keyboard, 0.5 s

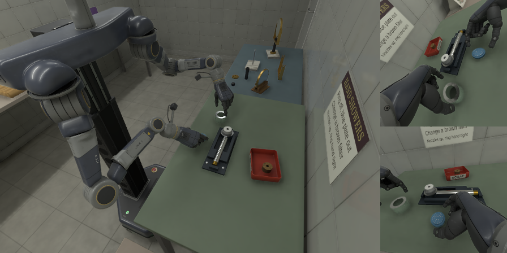R 4 661 623, 38 72 58, 83 0 -55, 41, tips 15 8 124, 15 84 126, 6 44 74, -10 40 66, -21 39 59. L 122 628 775, 0 100 0, -41 0 91, 51, tips 15 -2 124, 15 -92 126, 7 -44 74, -10 -41 66, -22 -39 59. Base. Camera 702, -4 69 72, 100 6 0

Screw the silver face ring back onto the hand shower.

R> d7 f23 w13 x8 thumb 0 5 0 index 0 -4 0
